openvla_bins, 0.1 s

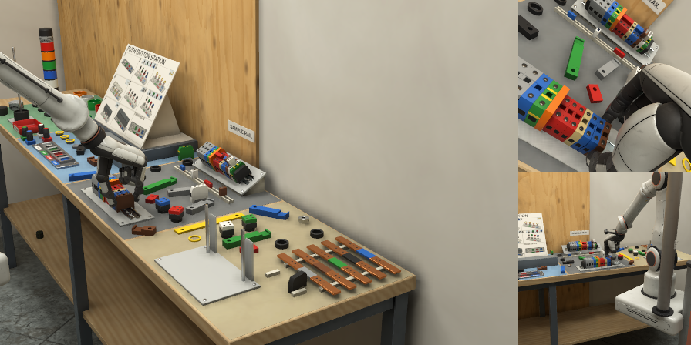R -357 66 1882, -1 94 35, 83 -19 52, 26, tips 20 33 176, 21 97 177, 9 64 89, -15 61 79, -31 60 72. Base. Camera 1532, 0 -94 -34

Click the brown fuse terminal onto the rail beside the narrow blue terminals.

128 127 128 128 128 128 21 128 127 128 128 129 129 128 128 128 128 128 128 128 128 128 128 128 128
